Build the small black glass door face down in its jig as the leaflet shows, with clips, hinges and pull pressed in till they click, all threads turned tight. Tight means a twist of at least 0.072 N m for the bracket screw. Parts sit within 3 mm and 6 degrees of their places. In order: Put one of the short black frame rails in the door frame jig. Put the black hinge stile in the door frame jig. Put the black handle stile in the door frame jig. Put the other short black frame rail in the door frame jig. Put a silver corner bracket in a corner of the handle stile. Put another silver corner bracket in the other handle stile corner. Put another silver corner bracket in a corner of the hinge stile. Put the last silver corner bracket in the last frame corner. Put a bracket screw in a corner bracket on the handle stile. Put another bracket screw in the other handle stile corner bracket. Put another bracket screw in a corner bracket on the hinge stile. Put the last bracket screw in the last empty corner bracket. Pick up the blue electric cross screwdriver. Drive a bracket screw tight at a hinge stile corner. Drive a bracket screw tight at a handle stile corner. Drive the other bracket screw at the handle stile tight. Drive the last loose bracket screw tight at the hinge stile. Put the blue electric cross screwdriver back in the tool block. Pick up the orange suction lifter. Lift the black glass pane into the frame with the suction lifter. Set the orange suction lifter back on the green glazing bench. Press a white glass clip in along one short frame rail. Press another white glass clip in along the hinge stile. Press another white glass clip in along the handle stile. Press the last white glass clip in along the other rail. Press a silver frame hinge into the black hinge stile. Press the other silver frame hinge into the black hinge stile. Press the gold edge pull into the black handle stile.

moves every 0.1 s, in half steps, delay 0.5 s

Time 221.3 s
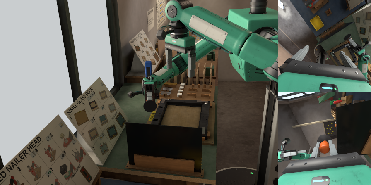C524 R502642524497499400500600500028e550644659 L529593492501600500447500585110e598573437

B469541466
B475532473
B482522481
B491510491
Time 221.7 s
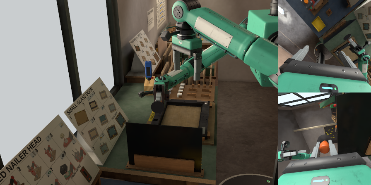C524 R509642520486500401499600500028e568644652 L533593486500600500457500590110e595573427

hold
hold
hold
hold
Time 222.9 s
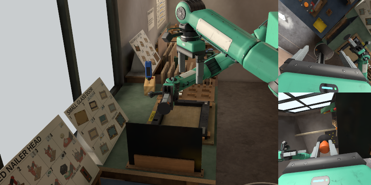C524 R515642517476500403499600500028e590644640 L535593481501600500466500594110e590573414

R508578530
R510590542
R512598550
R515594548
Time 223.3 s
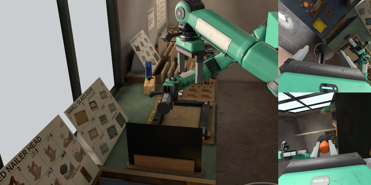C524 R515643518476500403499600500028e590645640 L535593481501600500466500594110e590573414

R512582535
R506570519
R500552497
R497540479
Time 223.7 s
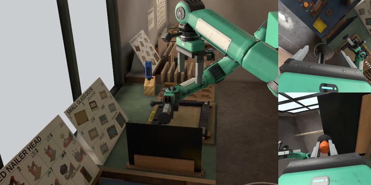C524 R516662525476500403500600500028e599656640 L535593481501600500466500594110e590573414

R494526457
R489518445
R491508447
R493500458
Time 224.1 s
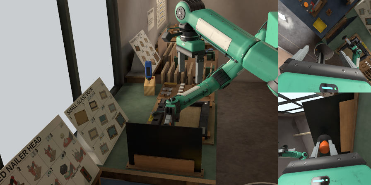C524 R518678530476500403499600500028e605662637 L535593481501600500466500594110e590573414

R497496479
hold
hold
hold
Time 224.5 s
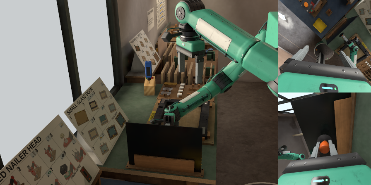C524 R515682519477500403500600500028e603662625 L535593481501600500466500594110e590573414

R503498500
hold
hold
hold
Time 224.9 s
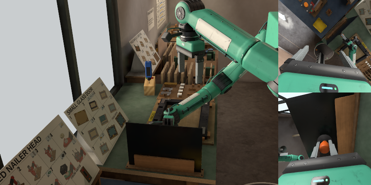C524 R515682517476500403499600500028e602661622 L535593481501600500466500594110e590572414

R501496499
R498496480
R494496463
R494498463
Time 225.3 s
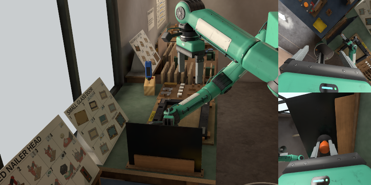C524 R515682516476500403500600500028e602661622 L535593481501600500466500594110e590573414

R495498470
R497498479
R498496483
hold
R499496490
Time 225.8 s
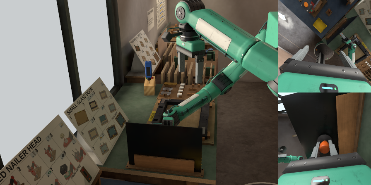C524 R513682510477500403500600500028e600659616 L535593481501600500466500594110e590573414

R501496492
hold
R501496492
R501496492
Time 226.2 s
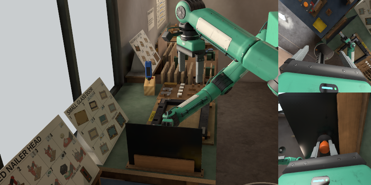C524 R513683509476501403500600501028e599658613 L535593482500600500466500594110e590573414

hold
hold
R503498503
R504492504
R505474503
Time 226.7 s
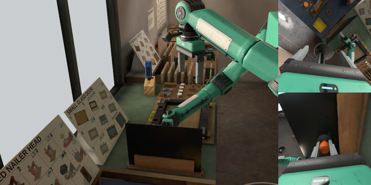C524 R513683509476501403500600501028e599658613 L535593481501600500466500594110e590573414

R504448502
R504422502
R505414503
R505428503500498500500
R504442504501496499500
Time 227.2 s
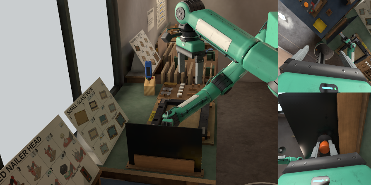C524 R513682509476501403500600502029e599659615 L535594481501600500466500594110e590573414

R506460510504492499500
R510472518507488499500
R517478528513484499500
R522486540517482498500
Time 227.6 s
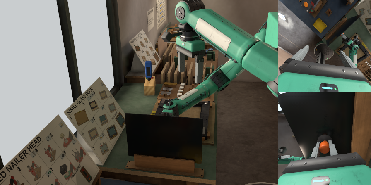C524 R513668509477501403500600502029e596655623 L535593481500600500466500594110e590572414

R525494553520478498500
R526502560523474499500
R526508565526474499500
R527512567527474500500
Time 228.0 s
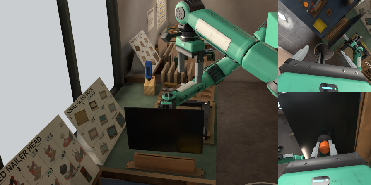C524 R514662511483507402501600507028e592650628 L535593481501600500466500594110e590573414

R528512568527472503500
R528512568525472504500
R528512568525472504500
R527514570525472507500
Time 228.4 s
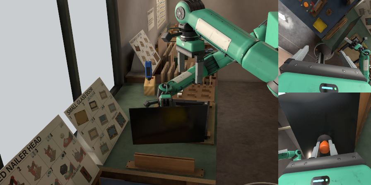C524 R519663524502527404500596527028e585637640 L535593481501600500466500594110e590573414

R525512571525472507500
R525512571524472509500
R524510569525472510500
R524512569523472511500
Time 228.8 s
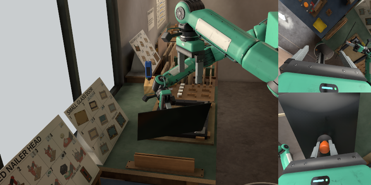C524 R525667538520546414491589545028e582627647 L535593481501600500466500594110e590573414

R521510572525472513500
R522512574523472514500
R523510571522472516500
R521510572522472516500
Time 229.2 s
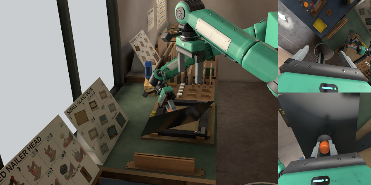C524 R530671552533563430475578558028e580619651 L535593481501600500466500594110e590573414

R520510573520472517500
R518510572519472518500
R518510572519474518500
R517508570519474521500e507468529
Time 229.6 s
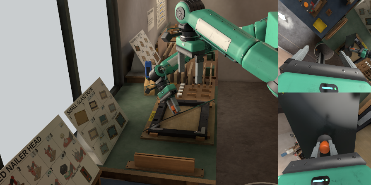C524 R533674565538576448458565563028e580613655 L535593481501600500466500594110e590573414

R517508570517472522500e511466533
R517506570516472521500
R517506570516472521500
R516508569514474522500
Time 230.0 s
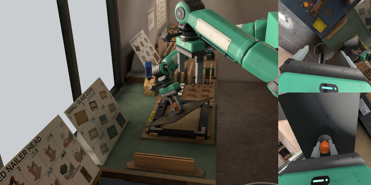C524 R538677581535589470435546561028e582605663 L535593481501600500466500594110e590573414

R513510566513474523500
R513514563511474525500
R512518553510476523500
R512522543507478520500
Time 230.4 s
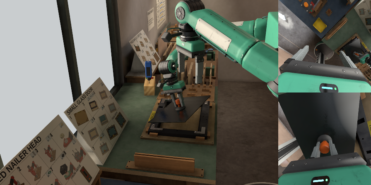C524 R541680596524596488417527550028e585599671 L535593481501600500466500594110e590573414

R508524530506482516500
R503522519503486513500
R502522509502492509500
R501520504
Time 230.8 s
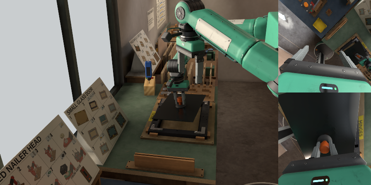C524 R543684609507600500406507534028e590596680 L535593481501600500466500594110e590573414

R503510500501500501500
R503500500
hold
hold
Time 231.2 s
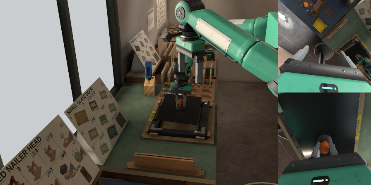C524 R544690613498600503403497524028e592597682 L535593481501600500466500594110e590573414

hold
hold
hold
hold
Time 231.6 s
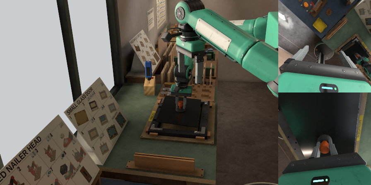C524 R544693613497600504403496524028e592599682 L535593481501600500466500594110e590573414

R507502499501500499500
R510510496503498497500
R510516496
R504514499e494508490
R504510499e494506490
R506504495e494506490
R509500492e495506491
R509496492e496500496
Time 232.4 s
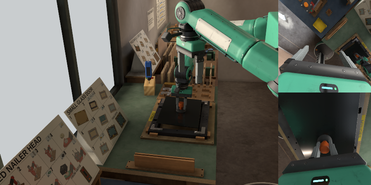C524 R545695613498600505403497523028e592600681 L535593481501600500466500594110e590573414

hold
hold
R504494499
hold
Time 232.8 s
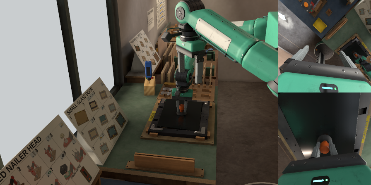C524 R545698612498600505403497523028e591601680 L535593481501600500466500594110e590573414

hold
R503498500499500499500
R503502500497500497500
R503506500495500497500
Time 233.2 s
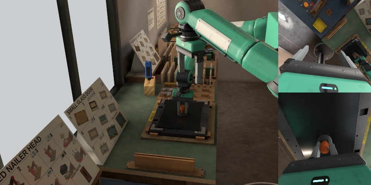C524 R546698611498600505403497523028e591601679 L535593481501600500466500594110e590573414

R503506500495500497500
R503504500496500496500
R503502503497500497500
R501502504
R500502506
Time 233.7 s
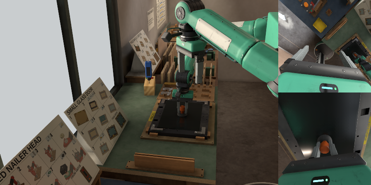C524 R546700611500600503403499523028e591602679 L535593481501600500466500594110e590573414

R500502506
R501504504
R503504503
R503504500
